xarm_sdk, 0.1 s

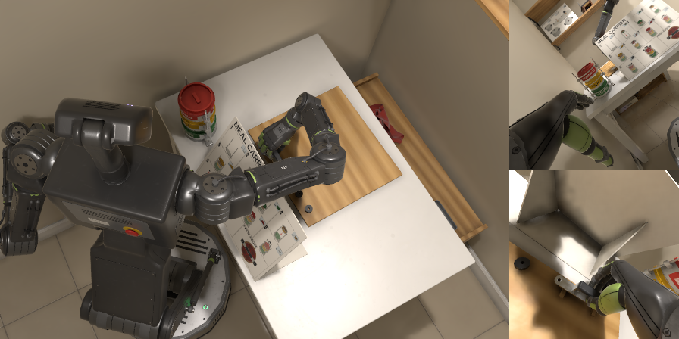R 389 -319 69, -1 0 -100, -69 72 0, 13, tips 15 35 125, 22 63 124, 4 63 123, -12 71 122, -27 74 109. L 233 251 144, 21 -31 -93, -55 75 -37, 96, tips 15 12 123, 21 -106 124, 4 -106 125, -13 -107 122, -28 -104 102. Base. Camera -356 -372 1650, 39 6 -92, 24 -97 4
right.set_servo_cartesian([388.8, -318.6, 69.3, 179.7, -0.2, -136.1])
right.set_gripper_position(114)
right.move_thumb(15.1, 35.4, 124.7)
right.move_index(21.8, 63.3, 124.4)
right.move_middle(4.2, 63.1, 122.9)
right.move_ring(-12.5, 71.3, 121.9)
right.move_little(-27.2, 73.8, 109.2)
left.set_servo_cartesian([233.4, 251.0, 143.9, -158.1, -0.4, -144.1])
left.set_gripper_position(850)
left.move_thumb(15.1, 12.0, 123.1)
left.move_index(21.1, -105.7, 124.2)
left.move_middle(4.0, -106.2, 125.3)
left.move_ring(-12.5, -106.9, 121.5)
left.move_little(-28.1, -104.4, 102.2)
base.move(0.0, 0.0, 0.0)

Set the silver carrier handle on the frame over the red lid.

right.set_servo_cartesian([388.4, -318.9, 88.9, 179.7, -0.2, -136.1])
right.set_gripper_position(0)
right.move_thumb(15.2, 53.3, 118.2)
right.move_index(21.2, 54.9, 121.8)
right.move_middle(4.6, 55.5, 119.5)
right.move_little(-27.2, 73.9, 109.2)
left.set_servo_cartesian([233.1, 251.0, 144.0, -158.0, -0.5, -144.1])
base.move(-0.2, 0.0, 0.0)
